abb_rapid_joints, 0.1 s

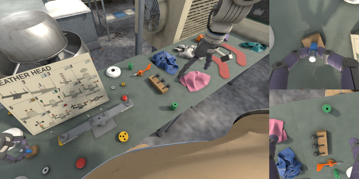R joints 144 58 -137 119 -79 24 52, 315 -404 254, -1 0 -100, 0 100 0, 126, tips 0 -74 146, 0 74 147. L joints 95 59 -124 107 -61 -6 -53, 325 401 45, 0 0 -100, 99 -16 0, 7, tips 0 11 144, 0 -13 146. Torso joints 598. Base. Camera 84 -27 598, 55 -22 -81, -37 -93 0
T_ROB_R: MoveAbsJ [144.3,57.8,-136.6,119.1,-79.2,23.6,52.3], vmax, fine, tool0;
T_ROB_R: g_MoveTo 126.1;
T_ROB_R: Set_thumb [0.0,-74.4,146.1];
T_ROB_R: Set_index [0.0,73.7,146.7];
T_ROB_L: MoveAbsJ [95.2,58.8,-123.6,107.0,-60.9,-6.1,-53.4], vmax, fine, tool0;
T_ROB_L: g_MoveTo 7.3;
T_ROB_L: Set_thumb [0.0,10.8,144.3];
T_ROB_L: Set_index [0.0,-13.1,145.6];
Set_torso [597.9];
Set_base [0.0,0.0,0.0];

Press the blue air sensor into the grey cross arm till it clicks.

T_ROB_R: Set_index [0.0,73.6,146.8];
T_ROB_L: MoveAbsJ [95.2,58.9,-123.6,107.1,-60.9,-6.1,-53.5], vmax, fine, tool0;
T_ROB_L: g_MoveTo 0.0;
T_ROB_L: Set_thumb [0.0,-24.1,120.4];
T_ROB_L: Set_index [0.0,36.1,103.7];
Set_base [0.1,-0.1,0.0];
